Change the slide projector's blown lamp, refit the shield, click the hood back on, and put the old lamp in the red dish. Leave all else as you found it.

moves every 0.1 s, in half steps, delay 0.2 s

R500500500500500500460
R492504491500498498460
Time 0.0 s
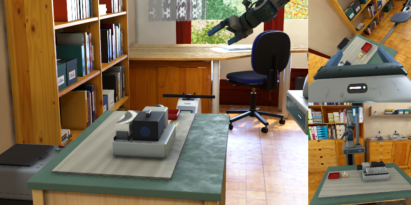C513 R563550732435550557575536555110e673469696

R480512479502494498476
R463524462503488495500
R447534444504484491500
R437540434504480489500
R432544427506478489500
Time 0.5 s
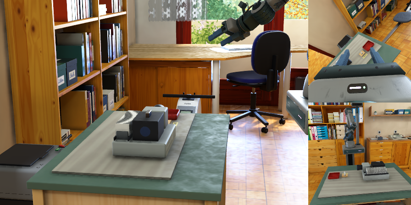C513 R558554726433551554573533560065e668469696

R432544427506478489500
R432544425506476489500
R432542427504476491500
R432544425504478491500
R432544425504478489500
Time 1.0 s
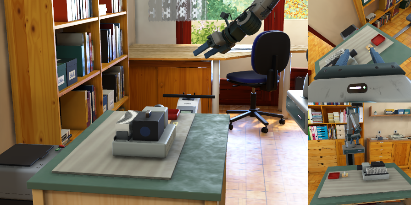C513 R540565708429555543563522574065e645470695

R432544425506478489500
R434542427506476489500
R434544427504476489500
R434544427504478489500
R434544427504478489500
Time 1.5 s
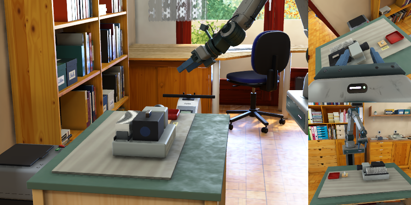C513 R522576689427561532549513586065e623476692

R434542425506476489500
R434542427506476491500
R434542427504478491500
R437542430504480491500
R447536441503482491500
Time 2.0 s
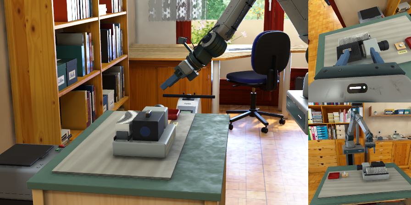C513 R505588670428566521531504595065e605486687

R459526454503486493500
R475514472501490496500
R485508482502494498500
R493504493
R497502496
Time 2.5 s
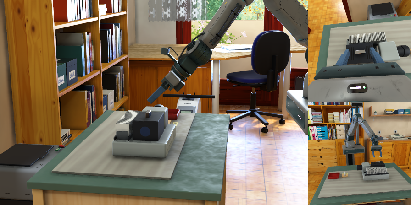C513 R494595658431571514519500598065e594496682

hold
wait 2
R492512503
R485528505
R479540506
R479540506500502500500
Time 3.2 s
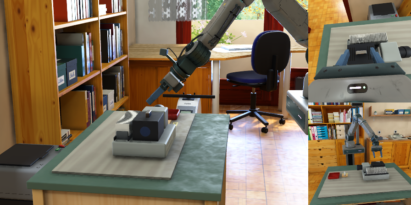C513 R493596657430571514519500598065e592498682

R487538504
R491532504
R496522501
R498516500
hold
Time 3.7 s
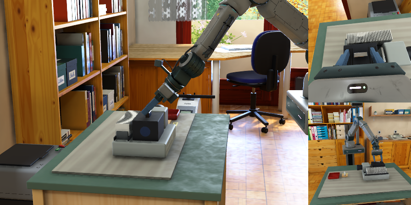C513 R488606658431571514520500598065e586505680

hold
hold
R500500502500500500460
R500500502500500500460
R500500502500500500460
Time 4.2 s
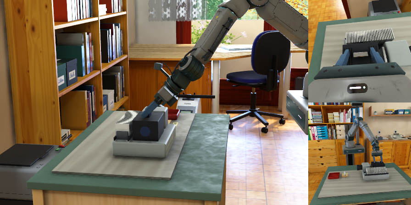C513 R488608658431571514520500598065e585506680

R499498496500498500490
R499498496500498500490
R500498498498498500490
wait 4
R499488496
R499476494
R499458494
R499450496
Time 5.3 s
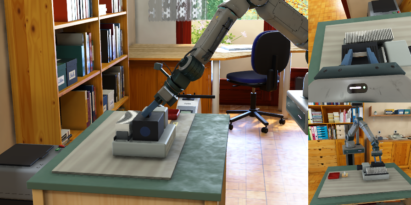C513 R488608659431571515520499598043e585506680

R500436500
R499422496
R488428470
R475448438
R462476411
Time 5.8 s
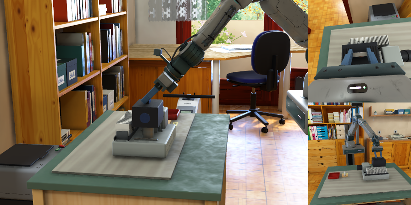C513 R488594657431571513519500598043e591499683

R460496400
R459516398e456574449
R460532402
R462554413
R468572422
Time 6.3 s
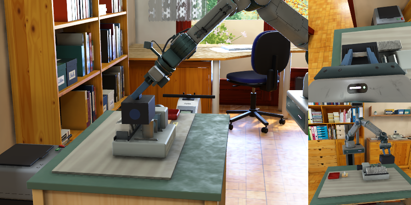C513 R479588636431571514520500598043e585509674

R476584443
R483590462
R491588483
R499582494
R500562500500500500500
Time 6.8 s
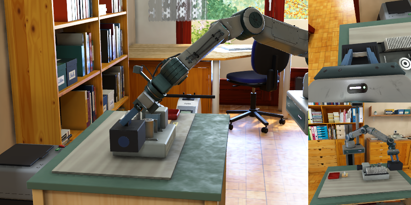C513 R471607619431571514519500598043e577532661

R500540500
R500524500
R502516500
R502510502
hold
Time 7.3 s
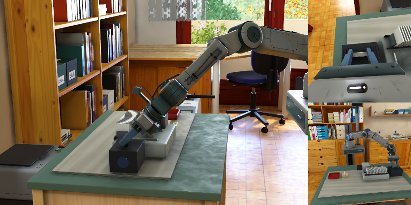C513 R471621618431571514519500598043e575542658

hold
hold
R500502502500502498522
hold
hold
hold
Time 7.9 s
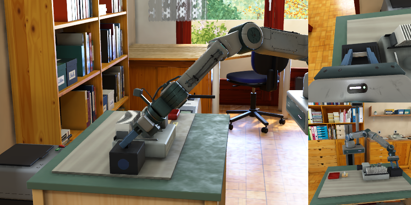C513 R471622618430570514519500598045e575542657

hold
hold
R500482500
R501464504500500500497
R512450520
R526448542
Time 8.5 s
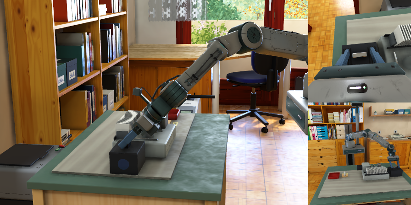C513 R471620618431571514520500598065e575542657

R538454564e521402547
R547466579500500500500e523404551
R550478586e529412548
R552484586500500500500e532422541
R551494582
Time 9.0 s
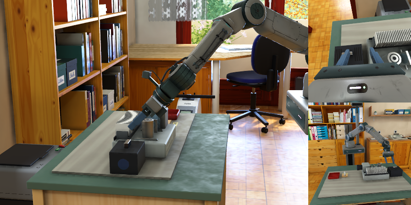C513 R480610632431571514520500598062e579522666

R546502577
R537506560
R526504544
R515504528
R509504517
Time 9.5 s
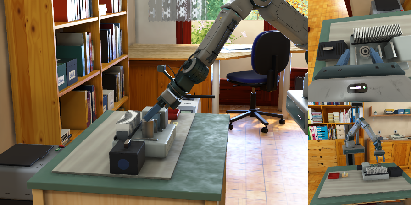C513 R491609651430570514520500598062e587507674

R503502508
hold
hold
hold
hold
R490512502
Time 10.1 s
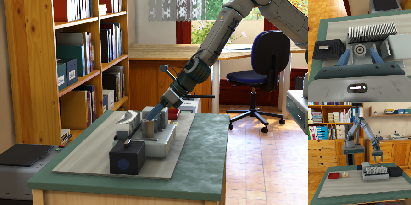C513 R493609654431571514520500598062e588505675

R480526504
R476536504
R476534504
R480530504
R482528503
R488522502
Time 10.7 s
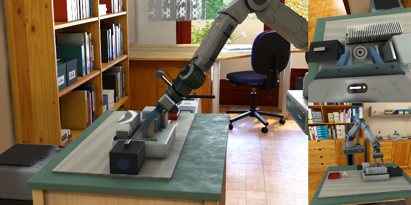C513 R489615654431571514520500598062e583511675

R492514501
hold
hold
hold
R500500502500500500476
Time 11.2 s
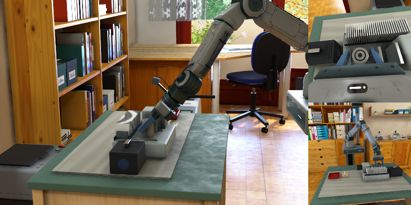C513 R486621655431571514520500598062e581515674

hold
R500500500
hold
hold
R500500500500500500496
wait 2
R500484500
R500468500
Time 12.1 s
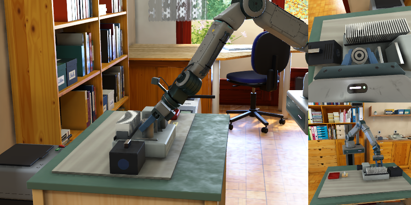C513 R486620655431571514520500598042e581515674

R502444500
R502432498
R504424487
R509430472
R518460440
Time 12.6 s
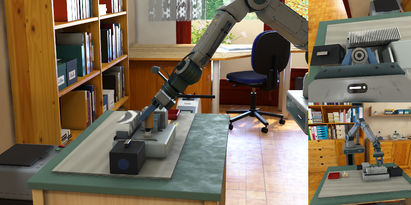C513 R486609655431571514520500598042e584509676

R525496414
R527528400
R525542404e491538449
R524554410
R522560419
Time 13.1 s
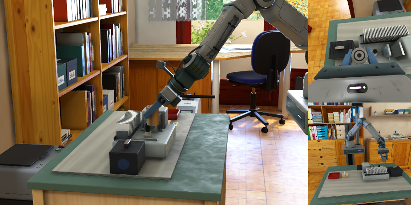C513 R491605636431571514520500598042e588507670

R516570440
R510578466
R504582487
R501574494
R500556500
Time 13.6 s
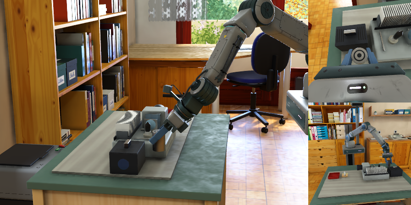C513 R495623620431571514520500598042e584521657

R500536500
R502522502
R500514502
R500508502
hold
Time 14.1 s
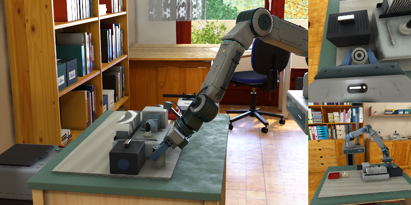C513 R495634620431571514520500598042e582530653

hold
R500504500500500498521
hold
hold
hold
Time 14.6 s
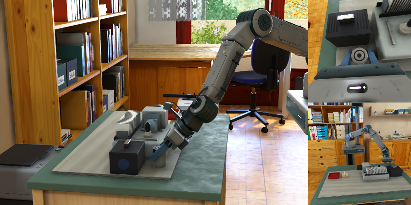C513 R495635620431571514520500598059e582530653

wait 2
R504482499
R508462501
R514438501
R516426509500500500478
R507434537e515440536
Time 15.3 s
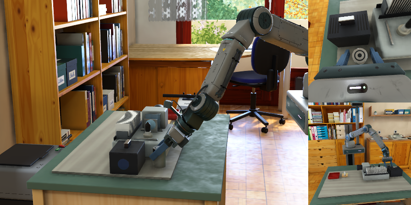C513 R496631620431571514520500598063e583527654

R494452570e507448550
R484470592e502458555
R483478597
R484482592
R485482586
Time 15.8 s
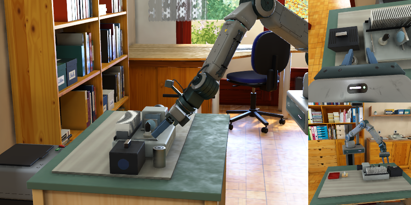C513 R496617632431571514520500598041e586514663

R488486567
R490490548
R493494530
R497496519
hold
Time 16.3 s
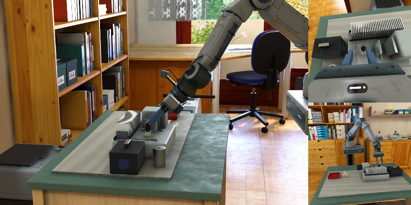C513 R493613651431571514520500598041e586508673

hold
hold
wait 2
R492512501
R484522501
R480530502
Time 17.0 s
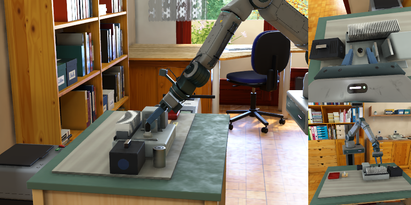C513 R492613654431571514520500598041e587507674

R480528502
R482526503
R483522505
R489516504
R492510503
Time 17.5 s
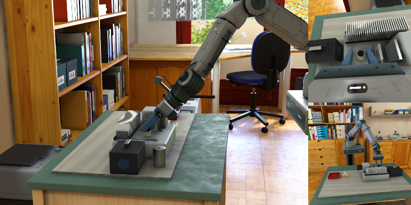C513 R488620654431571514520500598041e582513673

hold
hold
hold
R500498500500500498473
hold
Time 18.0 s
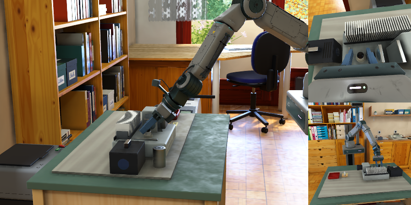C513 R486622655431571514520500598041e581516673

hold
hold
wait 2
R500486498
R500470498
R500450498
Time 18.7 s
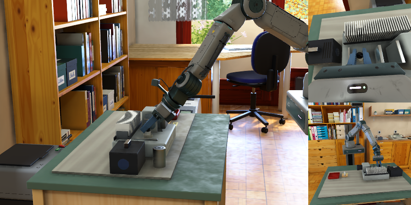C513 R486622655432572514520500598018e581516673

R501438506
R505426530
R510426553
R514442579
R517464594500502500500
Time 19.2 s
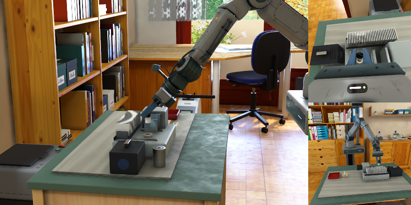C513 R487607658431572514520500598018e585507676

R519484604500504500500e521466547
R519494608e515474548
R520500610500504500500e513480550
R521502608500504500500e512484555
R521502606500504500500
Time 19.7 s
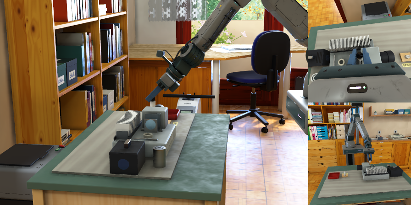C513 R492600683432572515522500598018e592497688

R521502608502504500500
R520504608500504500500
R521508606500504500500
R520514608
R521520606500502500500
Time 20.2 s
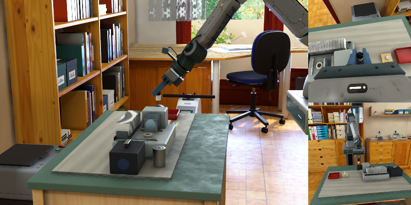C513 R497601711432572518525500597018e595493704

R519526604500502500500
R519530604500504500500
R518534602
R520536602e518536600
R520536602500502502500e526544609
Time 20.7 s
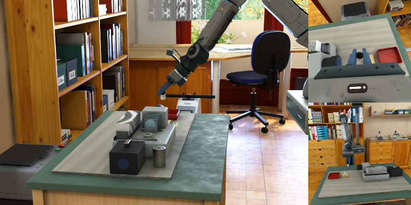C513 R503608738433572519528500596018e597497725

R518538600e530550608
R516546591500502500500e529560605
R514554579500502500500e527566595
R513554559e519562574
R509544537e514554556
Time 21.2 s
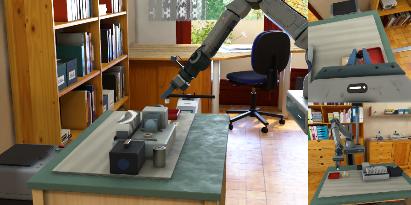C513 R508618763433572521529500596018e603508751

R503530518e508536533
R502518510e503522518
R501508504
hold
hold
